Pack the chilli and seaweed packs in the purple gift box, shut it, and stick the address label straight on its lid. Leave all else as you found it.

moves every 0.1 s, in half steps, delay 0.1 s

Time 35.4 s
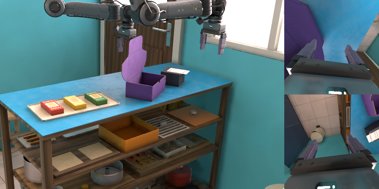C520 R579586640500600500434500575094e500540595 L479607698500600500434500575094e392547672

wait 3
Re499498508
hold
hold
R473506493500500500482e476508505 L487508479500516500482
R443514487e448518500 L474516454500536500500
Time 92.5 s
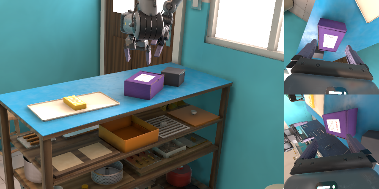C520 R516603706473564429523576560093e578492739 L496606653510593535406497535094e503544547

hold
hold
hold
hold
hold
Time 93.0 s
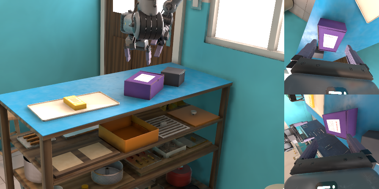C520 R516603706473564429523576560093e578492739 L496606653510593535406497535094e503544547

done
